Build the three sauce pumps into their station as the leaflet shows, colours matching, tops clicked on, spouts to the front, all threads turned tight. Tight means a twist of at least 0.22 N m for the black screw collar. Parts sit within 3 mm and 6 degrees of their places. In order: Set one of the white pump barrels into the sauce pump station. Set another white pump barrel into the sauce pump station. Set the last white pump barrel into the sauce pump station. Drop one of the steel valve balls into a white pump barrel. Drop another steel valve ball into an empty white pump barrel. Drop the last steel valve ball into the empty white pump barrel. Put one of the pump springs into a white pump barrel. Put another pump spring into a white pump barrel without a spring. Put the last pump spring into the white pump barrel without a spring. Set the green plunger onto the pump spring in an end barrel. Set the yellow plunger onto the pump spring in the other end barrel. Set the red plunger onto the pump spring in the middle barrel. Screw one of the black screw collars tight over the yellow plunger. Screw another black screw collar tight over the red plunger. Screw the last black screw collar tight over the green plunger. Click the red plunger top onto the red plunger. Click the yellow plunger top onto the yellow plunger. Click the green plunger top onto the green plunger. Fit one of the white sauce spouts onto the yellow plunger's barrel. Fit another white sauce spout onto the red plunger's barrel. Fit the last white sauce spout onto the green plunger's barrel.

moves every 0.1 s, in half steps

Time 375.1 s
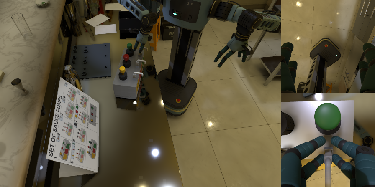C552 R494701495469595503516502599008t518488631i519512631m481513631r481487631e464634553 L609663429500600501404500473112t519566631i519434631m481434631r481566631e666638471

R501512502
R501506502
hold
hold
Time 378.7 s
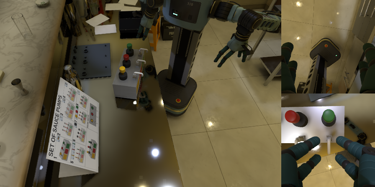C552 R500674494469595503516502599025t518479631i519521631m481521631r481479631e469622553 L609663429500600501404500473112t519566631i519434631m481434631r481566631e666638471

done
